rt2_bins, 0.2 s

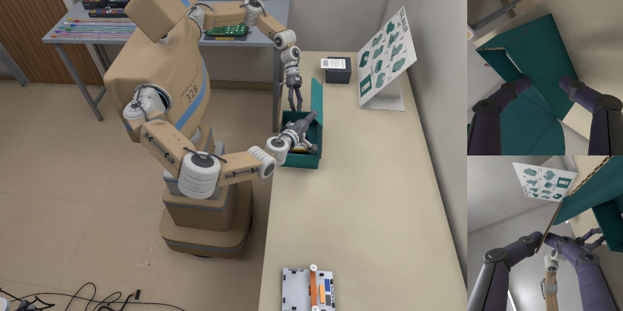R 526 -92 1061, 46 87 -20, -40 0 -92, 0, tips 0 -10 147, 0 5 146. L 472 141 872, 18 -76 -62, 42 63 -65, 33, tips 0 25 146, 0 -25 147. Base. Camera 457 -879 1822, -17 60 -78, 98 17 -9

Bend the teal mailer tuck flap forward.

0 124 127 119 128 94 128 254 128 128 128 128 128 128 128 128 128 128 128 128 218 128 128 128 128 128 128 128 128 128
